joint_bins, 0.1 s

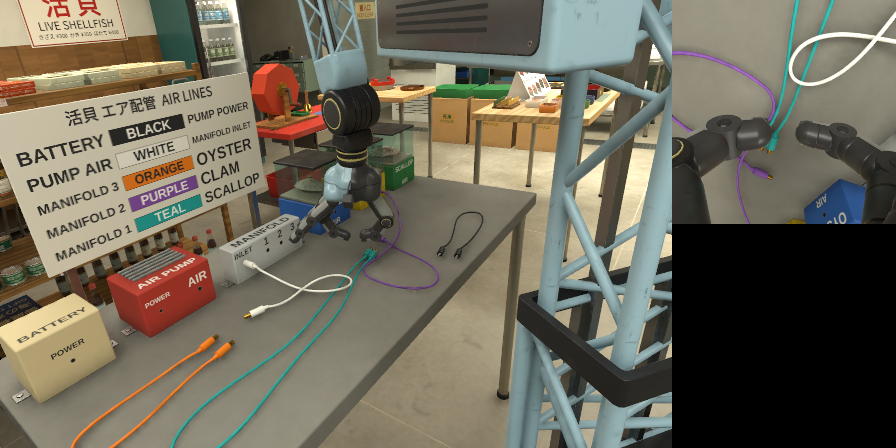R joints -29 65 1 129 12 -20 -45, 443 196 102, 12 0 -99, 46 89 5, 19, tips 0 -22 158, 30 125 157, 0 20 160, -30 122 159. Torso joints 842. Base. Camera -368 440 517, 89 -22 -41, -28 -96 -8

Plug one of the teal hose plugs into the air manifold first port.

126 131 135 130 139 122 134 32 128 128 128 128 128 128 128 128 128 128 128 128 128 128 128 128
